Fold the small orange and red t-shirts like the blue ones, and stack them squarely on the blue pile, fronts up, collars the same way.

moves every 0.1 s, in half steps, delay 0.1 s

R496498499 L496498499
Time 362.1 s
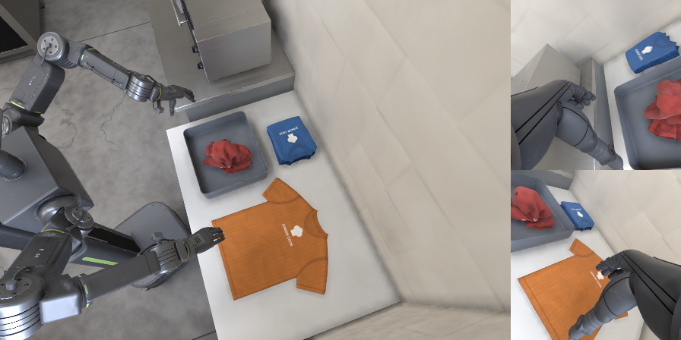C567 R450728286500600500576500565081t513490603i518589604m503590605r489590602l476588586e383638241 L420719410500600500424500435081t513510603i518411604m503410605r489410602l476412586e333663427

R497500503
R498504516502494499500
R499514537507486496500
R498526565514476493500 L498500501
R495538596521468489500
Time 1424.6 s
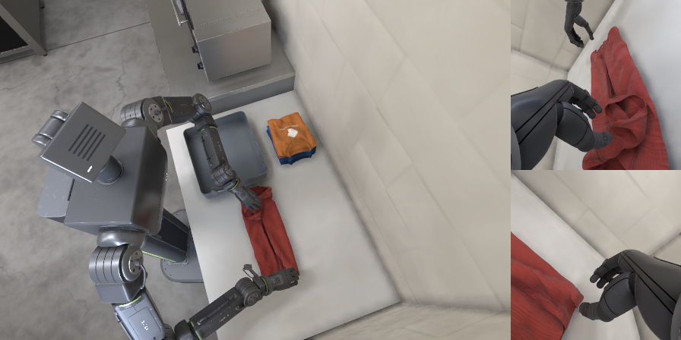C567 R518783264533594511589466531032t513517605i518561605m503561605r489562602l477564592e423729212 L483781333527596510438510578030t513482604i518440606m504440605r489440602l477438592e430731416

L500490500
hold
hold
hold
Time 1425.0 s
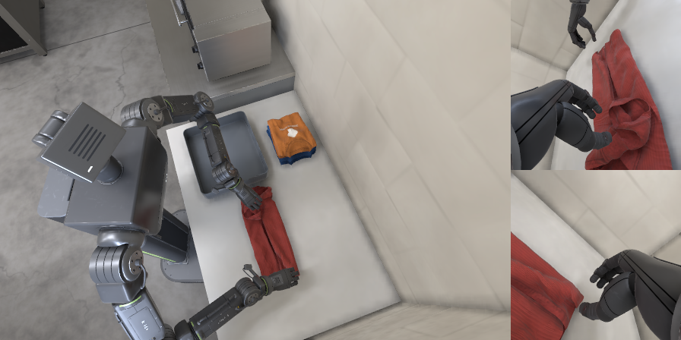C567 R517783264532594511589466531032t513517605i518561605m503561605r489562602l477564592e423729212 L484779333524597509438508578030t513482604i518440606m504440605r489440602l477438592e433729417

R494498501498494501500t500497500i500504500m500504500r500504500l500503500 L504498491498500501500t500503500i500497500m500497500r500497500l500497500
R490498500495486503500t500494500i500506500m500506500r500507500l500505500 L513496481497500503500t500507500i500493500m500493500r500492500l500493500
R483498496493474504500l500505500 L527494465497500505500
R477498492492466506500r500503500 L536494455498502508500l500496500
R473498491490460508500 L542492446498502510500m500498500
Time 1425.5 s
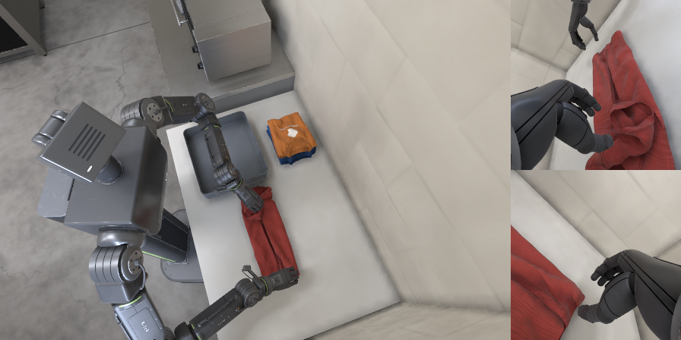C567 R516783264530595511586468539042t513512605i518567605m503567605r489568602l477569592e426724208 L486779330523597508438508578042t513488604i518433606m504433605r489433602l477431592e436730413

R471498491489458510500 L545492443497502512500
R469498490489458510500 L547492442495502511500
R469498492489458510500 L547492442495502511500
R469498492489458510500 L547490442495502511500
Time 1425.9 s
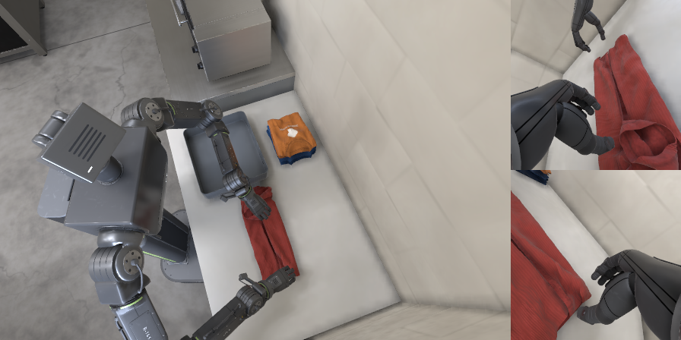C567 R512783263523596512577474559043t513511605i518567605m503567605r489568602l477569592e434711201 L493778321517598506438506578044t513489604i518433606m504432605r489432602l477431592e445731405

R469498492487458509500 L545490441495502511500
R469498492489458510500 L545490443495502511500
R469498490488460507500 L544492445495502511500
R473496485488460507500 L544492445496500509500
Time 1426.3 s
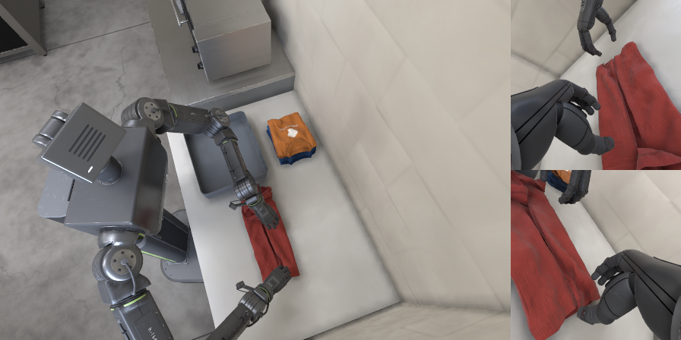C567 R507784263516598512562481576043t513511605i518567605m503567605r489568602l477569592e447695201 L500777311510599504439503579044t513489604i518433606m504432605r489432602l477431592e452731396

R474496479486462507500e598388547 L547492444496502509500
R472494481485460509500e571420540 L545492443496502509500e547482435
R471494483485458511500e539452526 L545490443495502511500
R471496491487462509500e521474515 L539490450496500509500
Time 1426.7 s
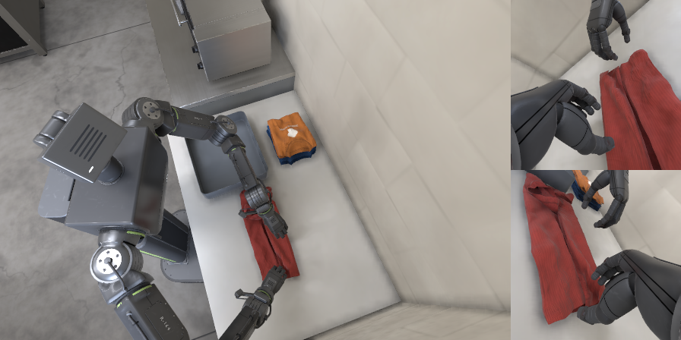C567 R504784261512599509548486587043t513511605i518567605m503567605r489568602l477569592e458683205 L507776304505600502439502579044t513489604i518433606m504432605r489432602l477431592e457729388

R477500494490470508500e516486512 L530492460496500507500
R484500496492480506500e510494509 L518496476
Re507498506
hold
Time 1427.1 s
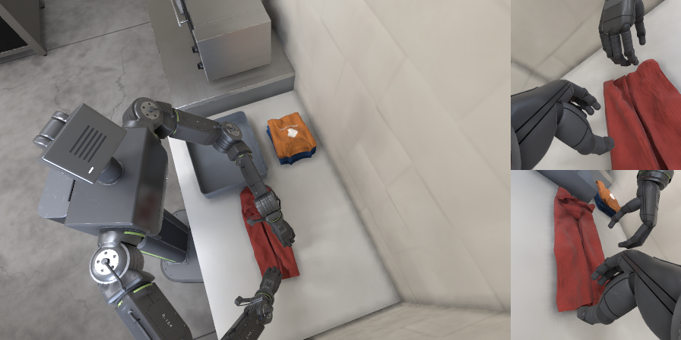C567 R500783259506600505532493594043t513511605i518567605m503567605r489568602l477569592e460680207 L512776296500600500439500580044t513489604i518433606m504432605r489432602l477431592e462727381

L500498502500500500500
hold
hold
hold
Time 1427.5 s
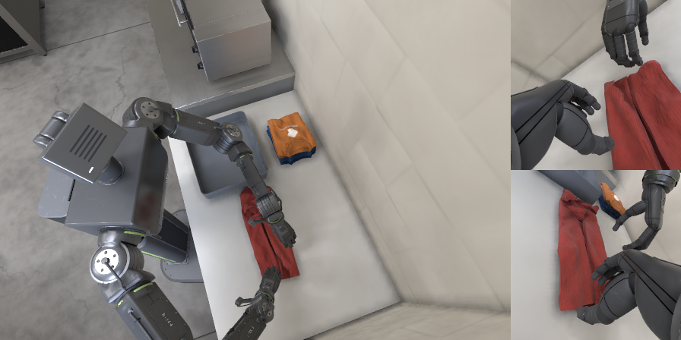C567 R499783259505600504530494595043t513511605i518567605m503567605r489568602l477569592e460680207 L513775296500600500439500580044t513489604i518433606m504432605r489432602l477431592e462727380

R499498506 L499500506 B500500499
R500498510 L498498510500498500500 B500500496
R502498517500498498500 L498498518 B501499493
R505498522500496498500 L498498524500496500500 B501498490
R507498529500494500500 L500500533500494500500 B501498487
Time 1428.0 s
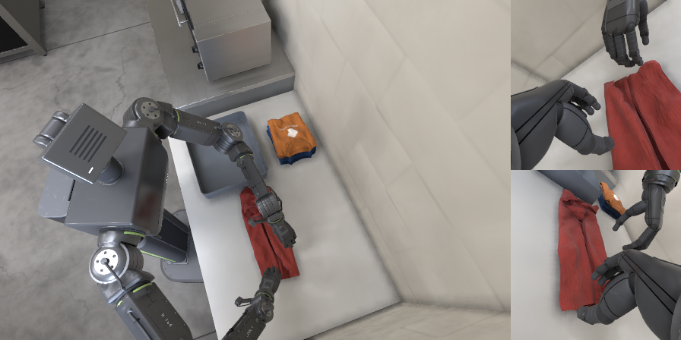C567 R499783259505600504531494595043t513511605i518567605m503567605r489568602l477569592e460680207 L513775296500600500440500580044t513489604i518433606m504432605r489432602l477431592e463727380

R510500535500492500500 L501500539500492500500 B501498484
R510498542498490500500 L499498547500490500500 B502498482
R513498548498490500500 L500498551500490500500 B502497480
R516498551500488500500 L501498556500488500500 B502497478
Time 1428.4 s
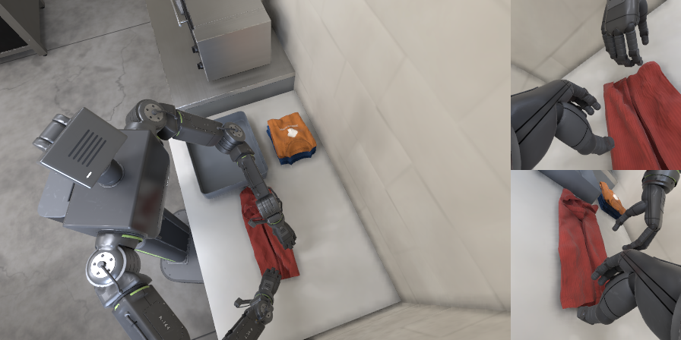C567 R499783258505600504531494595043t513511605i518567605m503567605r489568602l477569592e459680206 L513775295500600500440500580044t513489604i518433606m504432605r489432602l477431592e465727380

R516498553500488500500 L500500560500488500500 B502497477
R515498555500488500500 L499500562500488500500 B502497476
R516498560500488500500 L501498564500488500500 B502496476
R516498560500488500500 L501498564500488500500 B502496475
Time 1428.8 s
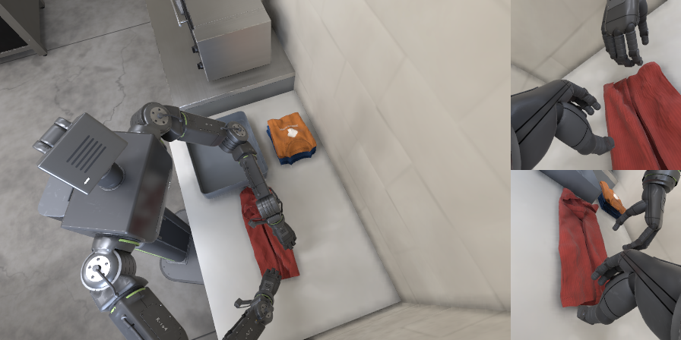C567 R499783257505600504531494595043t513511605i518567605m503567605r489568602l477569592e459680206 L513775294500600500440500580044t513489604i518433606m504432605r489432602l477431592e468728381

R517498558500488498500 L501500564500488500500 B502497476
R517498556500488498500 L501500562500488500500 B501497477
R515498555500488498500 L500498560500488500500 B501497478
R514498551500488500500 L499498555500488500500 B502497480
